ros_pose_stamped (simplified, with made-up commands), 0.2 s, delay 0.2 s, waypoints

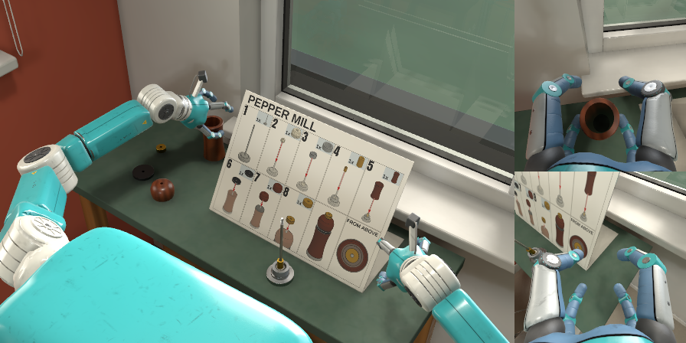R 488 -182 162, 63 43 -64, 3 -84 -54, 66, tips 0 -40 123, 40 0 123, 0 39 123, -39 0 123. L 708 404 130, 80 -16 -58, 26 -78 57, 76, tips 0 43 123, 43 0 123, 0 -47 123, -45 0 123. Camera -353 -406 1121, 63 41 -66, 54 -84 0
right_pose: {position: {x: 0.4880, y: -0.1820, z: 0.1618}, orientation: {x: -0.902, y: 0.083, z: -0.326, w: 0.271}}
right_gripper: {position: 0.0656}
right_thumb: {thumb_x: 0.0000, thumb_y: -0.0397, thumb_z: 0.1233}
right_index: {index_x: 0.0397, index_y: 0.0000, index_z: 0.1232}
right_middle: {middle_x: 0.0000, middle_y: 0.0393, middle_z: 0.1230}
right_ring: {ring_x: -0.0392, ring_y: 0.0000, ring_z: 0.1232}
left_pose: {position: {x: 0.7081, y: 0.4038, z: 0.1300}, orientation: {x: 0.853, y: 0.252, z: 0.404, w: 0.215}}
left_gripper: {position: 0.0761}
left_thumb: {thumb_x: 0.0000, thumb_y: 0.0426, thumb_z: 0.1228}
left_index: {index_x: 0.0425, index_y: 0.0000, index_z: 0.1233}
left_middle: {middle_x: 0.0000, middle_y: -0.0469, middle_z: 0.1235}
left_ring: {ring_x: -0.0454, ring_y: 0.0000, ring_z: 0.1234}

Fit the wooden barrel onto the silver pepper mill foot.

right_pose: {position: {x: 0.4875, y: -0.1817, z: 0.1619}, orientation: {x: -0.903, y: 0.083, z: -0.326, w: 0.267}}
right_gripper: {position: 0.0651}
right_thumb: {thumb_x: 0.0000, thumb_y: -0.0398, thumb_z: 0.1233}
right_index: {index_x: 0.0399, index_y: 0.0000, index_z: 0.1232}
right_middle: {middle_x: 0.0000, middle_y: 0.0390, middle_z: 0.1232}
right_ring: {ring_x: -0.0395, ring_y: 0.0000, ring_z: 0.1233}
left_pose: {position: {x: 0.6623, y: 0.3920, z: 0.1950}, orientation: {x: 0.864, y: 0.211, z: 0.393, w: 0.233}}
left_gripper: {position: 0.0611}
left_thumb: {thumb_x: 0.0000, thumb_y: 0.0422, thumb_z: 0.1228}
left_index: {index_x: 0.0432, index_y: 0.0000, index_z: 0.1228}
left_middle: {middle_x: 0.0000, middle_y: -0.0347, middle_z: 0.1224}
left_ring: {ring_x: -0.0334, ring_y: 0.0000, ring_z: 0.1223}
